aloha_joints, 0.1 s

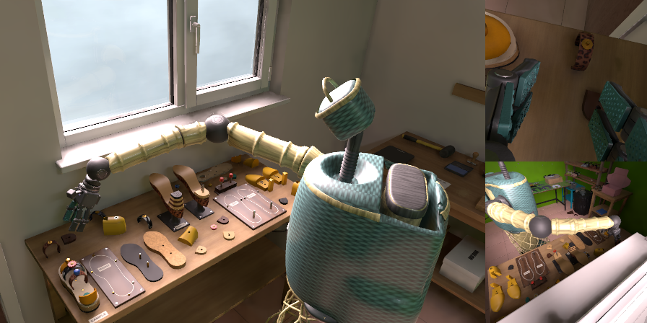R joints 99 9 72 63 108 49 -5, 974 178 132, 29 41 -87, 82 -57 1, 60. Torso joints 580. Base. Camera 54 1133 1151, 24 -83 -51, -94 -32 7
[1.722, 0.150, 1.253, 1.100, 1.878, 0.858, -0.086, 0.54, 0.580, 0.000, 0.000, 0.000]

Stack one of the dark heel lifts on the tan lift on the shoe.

[1.642, 0.110, 1.291, 0.933, 1.906, 0.850, -0.211, 0.54, 0.580, 0.000, 0.000, 0.000]
